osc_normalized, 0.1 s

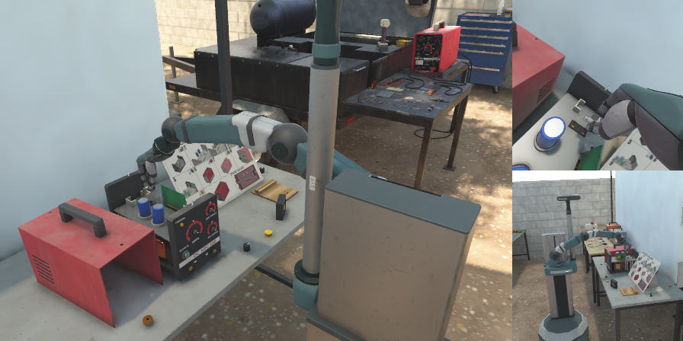R -49 774 215, -12 2 -99, 5 100 1, 0, tips 16 37 124, 16 57 125, 6 45 63. Base. Camera -697 -162 816, 70 55 -46, 61 -79 -2

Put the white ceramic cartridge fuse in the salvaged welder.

[-0.009, 0.011, -0.068, -0.008, 0.002, 0.000, 1.00, 0.000, 0.000, 0.000, 0.000, 0.000, 0.000, 0.000, 0.000, 0.000, 0.000, 0.000, 0.000]
